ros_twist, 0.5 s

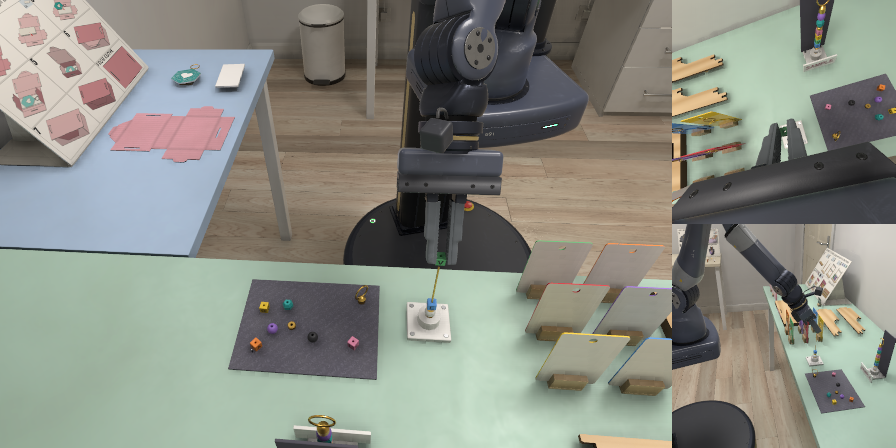R 502 -253 155, 55 -15 -82, -26 -96 0, 12. Camera 819 -419 566, -69 9 -72, 18 98 -4

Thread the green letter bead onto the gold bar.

twist: {linear: {x: 0.001, y: 0.001, z: -0.029}, angular: {x: 0.00, y: 0.00, z: 0.00}}
gripper: {position: 0.009}
